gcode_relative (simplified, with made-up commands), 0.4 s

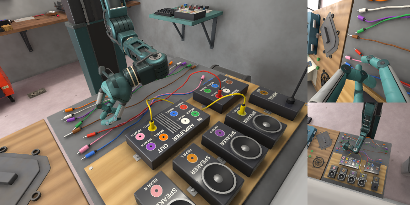R 347 -245 64, -22 -60 -77, 27 72 -64, 24, tips 0 29 106, 14 8 153, -14 8 152. Base. Camera 791 -368 436, -63 48 -61, 65 76 -8

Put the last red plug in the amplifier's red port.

G91 G1 X-5.6 Y-21.1 Z-17.8 A0.0 B0.1 C0.8 S24.1
